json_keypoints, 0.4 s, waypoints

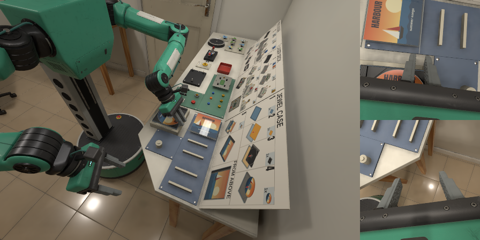R 570 -448 959, 51 26 -82, 45 -89 0, 70. L 645 -109 886, 57 -4 -82, -7 -100 0, 16. Base. Camera 782 -559 1426, -21 63 -75, 93 36 5
{"right": {"points": [509.1, -478.7, 1057.5, 549.5, -407.8, 958.7, 589.9, -488.3, 958.5]}, "left": {"points": [577.0, -104.1, 984.3, 643.8, -127.4, 885.7, 646.5, -91.3, 885.6]}, "base": [0.0, 0.0, 0.000]}

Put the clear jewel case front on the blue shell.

{"right": {"points": [509.2, -478.5, 1058.0, 549.7, -407.6, 959.2, 590.0, -488.0, 959.0]}, "left": {"points": [604.2, -108.0, 951.4, 672.1, -128.3, 853.0, 673.0, -92.1, 852.8]}, "base": [0.0, -0.1, 0.000]}
